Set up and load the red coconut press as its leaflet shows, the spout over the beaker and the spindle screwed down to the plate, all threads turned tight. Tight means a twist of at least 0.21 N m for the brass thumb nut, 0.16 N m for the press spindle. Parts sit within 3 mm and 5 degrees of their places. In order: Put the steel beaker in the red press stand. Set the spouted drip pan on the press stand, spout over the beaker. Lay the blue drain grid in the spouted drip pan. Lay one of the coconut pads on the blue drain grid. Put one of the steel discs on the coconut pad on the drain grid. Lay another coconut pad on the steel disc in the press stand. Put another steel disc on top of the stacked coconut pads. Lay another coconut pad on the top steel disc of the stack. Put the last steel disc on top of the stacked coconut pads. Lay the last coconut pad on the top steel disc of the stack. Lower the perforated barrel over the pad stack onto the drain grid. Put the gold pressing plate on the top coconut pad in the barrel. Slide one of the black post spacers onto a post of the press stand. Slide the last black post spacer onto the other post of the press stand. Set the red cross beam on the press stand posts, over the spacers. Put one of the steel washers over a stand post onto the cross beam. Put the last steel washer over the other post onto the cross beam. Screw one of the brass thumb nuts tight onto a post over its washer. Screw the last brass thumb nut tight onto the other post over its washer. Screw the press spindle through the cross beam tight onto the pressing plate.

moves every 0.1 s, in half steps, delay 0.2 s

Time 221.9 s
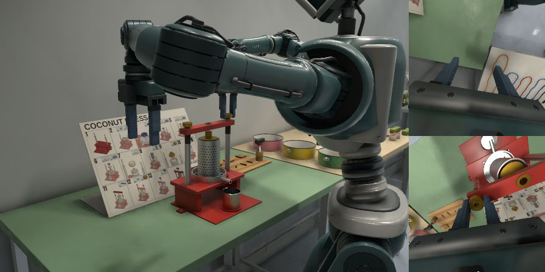C513 R520554540500600499412500453027e575495590 L467547438499600500570501429069e496503368

R498500496500608500500e500484494
R498500496500608500500
R498500496500606502500
R496500496500606502500e500482494
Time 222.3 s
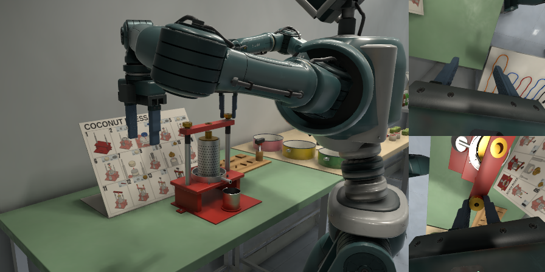C513 R520554540501600499404501530027e576491589 L467547438499600500570501429069e496503368

R496500496500608502500
R496500496500608502500
R496500498500608502500e502480492
R496500498500608502500
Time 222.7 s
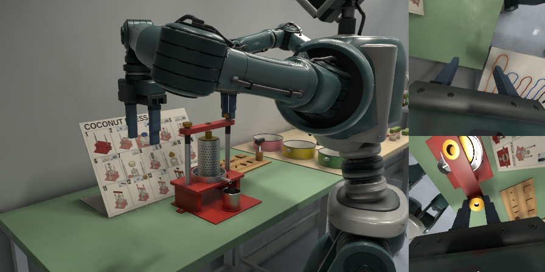C513 R520554540501600499453501588027e576488588 L467547438499600501570501429069e496502368

R496500498500608502500
R496500500500608502500e501480488
R496500500500608500500
R496500500500608500500
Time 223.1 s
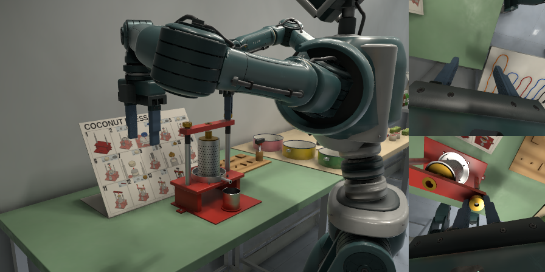C513 R520554540501600499529501596027e576485587 L467547438499600501570501429069e496502368

R496500500502608500500e501476488
R496500502502608500500
R498500502502606500500
R498500502500608500500e503472484
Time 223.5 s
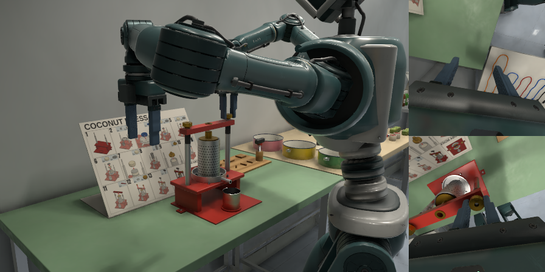C513 R520554539501600499589500547027e577480585 L467547438499600501570501429069e496502368

R498500502500608500500
R498500502502598500500
R500500502502562500500
R500500502500524500500
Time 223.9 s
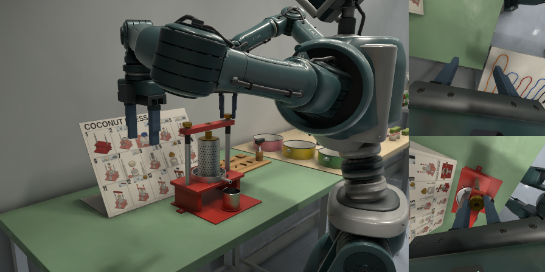C513 R520554539500600499595499470027e577475581 L467547438499600501570501429069e496502368

hold
hold
R500500502500500500510
R500500502500500500508
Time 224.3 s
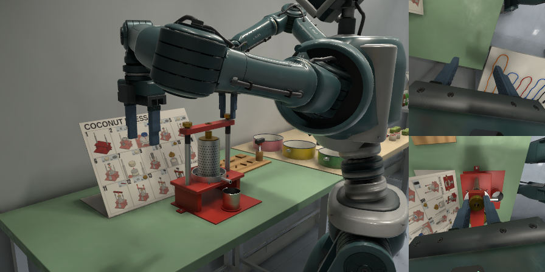C513 R520554539500600499583499445027e577473580 L467547438499600501570501429069e496502368

hold
hold
R500500500500476500500
R500500500500434500500
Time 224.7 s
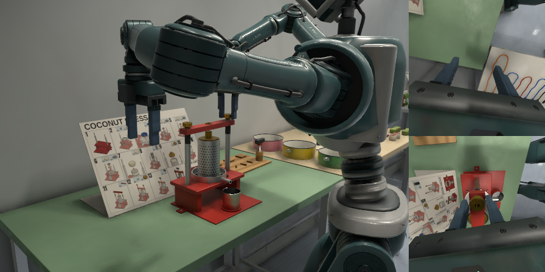C513 R520554540500600499583499445035e577473580 L467547438499600501570501429069e496502368

R500500500500404500500
R500500500500394500500
R500500498500394500500e499520512
R500500498500392500500
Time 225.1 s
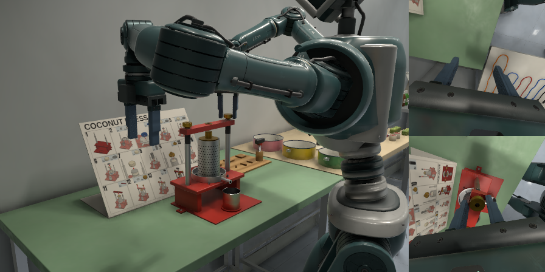C513 R520554540500600499598499482035e577476582 L467547438499600501570501429069e496502368

R500500500500392500500
R500502502500394500500e500518510
R500500500500394500500
R500500498500392500500
